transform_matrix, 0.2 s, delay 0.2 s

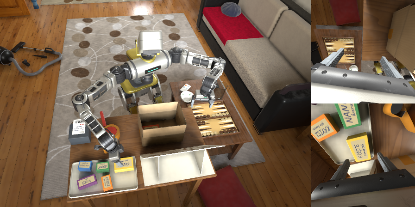R 481 -410 105, 8 24 -97, -93 36 1, 83. L 434 178 176, 0 0 -100, -51 -86 0, 109. Base. Camera 1025 -552 1215, -54 35 -76, 50 86 4
right matrix: -0.346 -0.935 0.083 0.481 -0.903 0.355 0.240 -0.410 -0.254 0.008 -0.967 0.105; gripper: 0.083
left matrix: 0.859 -0.512 0.001 0.434 -0.512 -0.859 -0.002 0.178 0.002 0.001 -1.000 0.176; gripper: 0.109
base: 0.000 0.000 0.000

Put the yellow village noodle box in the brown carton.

right matrix: -0.349 -0.932 0.095 0.487 -0.897 0.361 0.255 -0.417 -0.272 0.004 -0.962 0.099
